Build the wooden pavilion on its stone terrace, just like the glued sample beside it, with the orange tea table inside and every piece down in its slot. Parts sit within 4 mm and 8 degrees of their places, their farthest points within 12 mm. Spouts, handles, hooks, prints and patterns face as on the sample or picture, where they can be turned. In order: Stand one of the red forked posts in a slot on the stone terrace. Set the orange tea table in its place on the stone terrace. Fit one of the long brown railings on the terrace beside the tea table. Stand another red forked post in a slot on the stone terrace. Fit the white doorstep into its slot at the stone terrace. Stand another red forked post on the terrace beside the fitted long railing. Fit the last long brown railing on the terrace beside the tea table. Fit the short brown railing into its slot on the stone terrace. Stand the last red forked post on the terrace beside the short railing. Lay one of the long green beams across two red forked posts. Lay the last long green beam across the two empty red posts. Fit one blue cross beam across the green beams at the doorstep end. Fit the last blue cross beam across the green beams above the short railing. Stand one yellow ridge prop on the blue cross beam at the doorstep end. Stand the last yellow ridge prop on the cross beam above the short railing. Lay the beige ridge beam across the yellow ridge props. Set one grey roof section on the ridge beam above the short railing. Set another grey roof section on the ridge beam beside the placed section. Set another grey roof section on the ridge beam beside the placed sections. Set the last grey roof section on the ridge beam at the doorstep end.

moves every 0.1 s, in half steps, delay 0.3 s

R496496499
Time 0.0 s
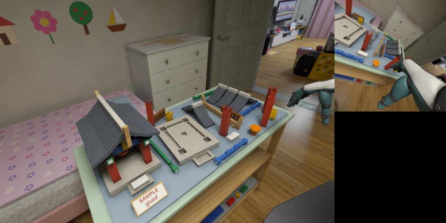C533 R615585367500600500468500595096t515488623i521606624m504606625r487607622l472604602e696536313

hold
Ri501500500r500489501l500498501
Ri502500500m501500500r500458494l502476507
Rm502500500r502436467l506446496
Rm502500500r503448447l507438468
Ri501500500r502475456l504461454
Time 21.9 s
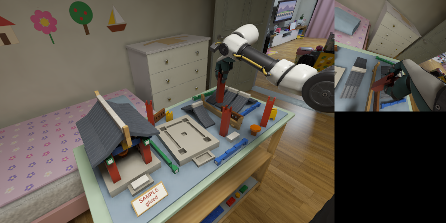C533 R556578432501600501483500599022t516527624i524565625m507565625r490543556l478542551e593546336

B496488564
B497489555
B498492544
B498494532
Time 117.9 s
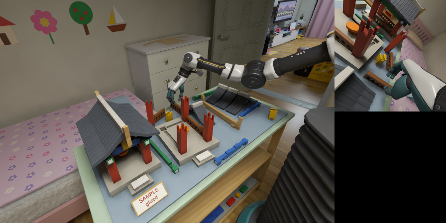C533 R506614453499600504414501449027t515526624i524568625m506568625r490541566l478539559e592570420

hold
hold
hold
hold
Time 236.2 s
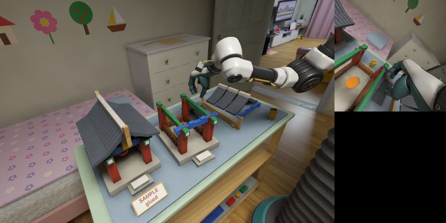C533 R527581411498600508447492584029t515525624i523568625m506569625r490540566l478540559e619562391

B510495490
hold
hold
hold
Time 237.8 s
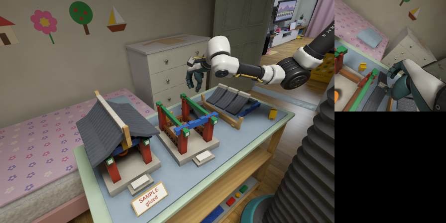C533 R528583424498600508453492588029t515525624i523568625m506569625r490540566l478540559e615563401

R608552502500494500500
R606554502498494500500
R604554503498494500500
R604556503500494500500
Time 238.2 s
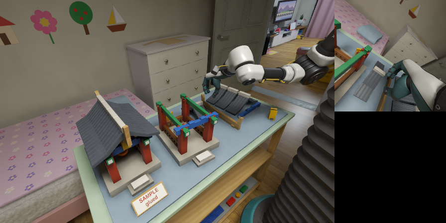C533 R549593425496600508450491586029t515525624i523568625m506569625r490540566l478540559e639565410

R599554502500494500500
R597554500
R585550501500496500500
R568546501500496500500
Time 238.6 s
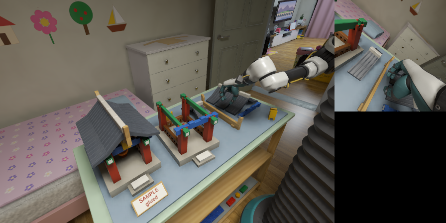C533 R571605426496600508446491584029t515525624i523568625m506569625r490540566l478540559e663558417

R548536500
R531526498500498500500
R514514499
hold
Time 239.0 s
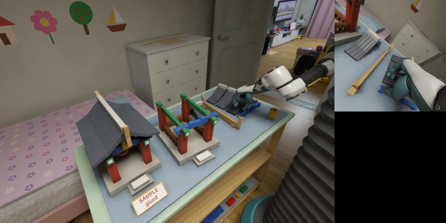C533 R587615427495600507444491582029t515525624i523568625m506569625r490540566l478540559e679550418

hold
hold
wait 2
R495498497
R493498498
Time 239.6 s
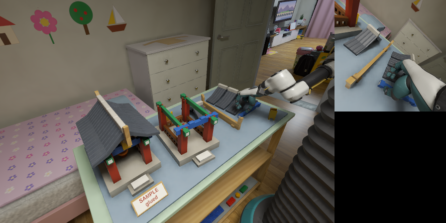C533 R590618427495600507443491582029t515525624i523568625m506569625r490540566l478540559e683549416

hold
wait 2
R500512498
R500524500
R500534498
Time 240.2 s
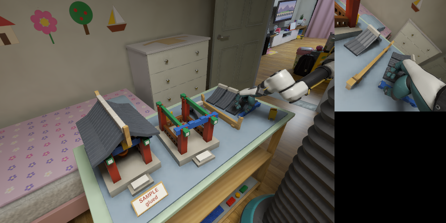C533 R589618427495600507443491582029t515525624i523568625m506569625r490540566l478540559e682549416

R498534499
R497530497
R500520498
R500508498
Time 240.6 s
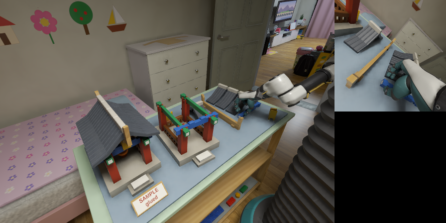C533 R589623427495600507443491582029t515525624i523568625m506569625r490540566l478540559e682551414

hold
hold
Rt500504500i500496500m500496500
hold
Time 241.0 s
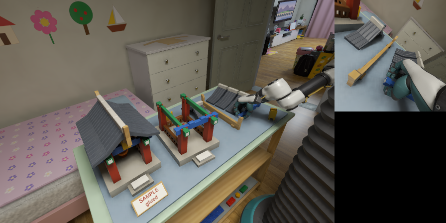C533 R589627427495600507443491582029t515525624i523568625m506569625r490540566l478540559e681553411

Rt500504500i500496500m500496500
Rt500504500i500496500m500496500
Ri500496500m500496500
Rt500503500i500496500m500496500
Rt500501500i501500500m499500500
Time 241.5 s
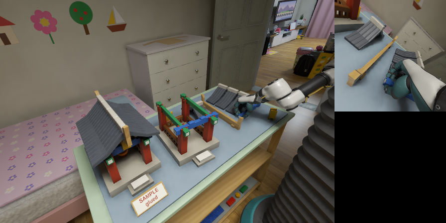C533 R589627427495600507443491582021t515529624i523564625m506565625r490540566l478540559e681553411

Rt501510498i500497499m500497499r500500499l501500499
Rt502519494i499492497m500493497r500500497l501500497
Rt503523491i498489496m500489495
Rr500500497
R500494498t502522492i498487496m499488495r500500497l500500498
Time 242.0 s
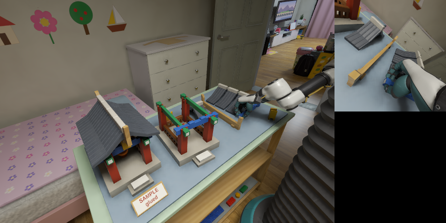C533 R589627427495600507443491582017t515531624i524562625m506563625r490540566l479540559e681553411

R500488498l500500498
R498478499r500500497l500500498
R498474499r500500497l500501498
R500470498
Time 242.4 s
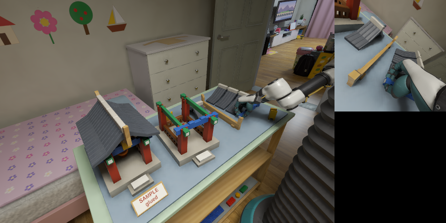C533 R589627427495600507443491582015t515532624i524561625m507562625r490540562l479540556e681553411

R500470498t502516495i498492497m499492497r500501497l500501498
R499478496l500501498
hold
R500498498m500492497r499501499l500501499
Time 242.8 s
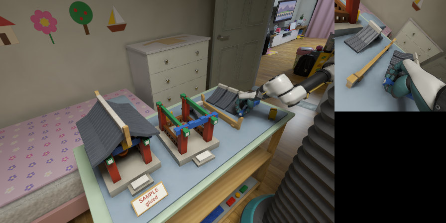C533 R589622427495600507443491582015t515532624i524561625m506562625r490540559l479541553e682551414

hold
hold
Rr500502499
R497498497
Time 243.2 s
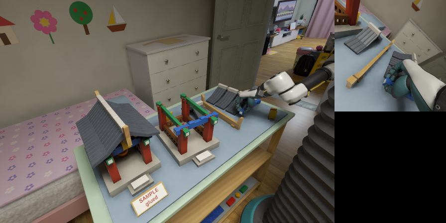C533 R589620427495600507443491582015t515531624i524561625m506562625r490541557l478542551e682550415

R494504485501502498500
R491512471503506495500
R488518460502508493500
R487518458503508495500
R489514466503506495500
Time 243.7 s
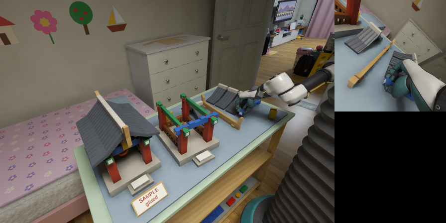C533 R589621425496600508444491582015t515531624i524561625m506562625r490543556l478542551e682551413

R494510475
R497506486501502498500
hold
hold
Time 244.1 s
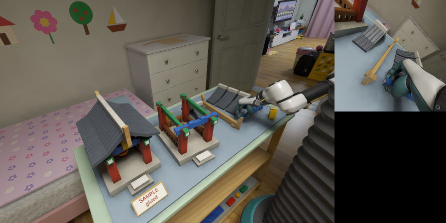C533 R587625418500600510448492585015t515531624i524561625m506562625r490543556l478542551e679560399

hold
R498498499
R498500500
R498504500
R500506498
R500506498
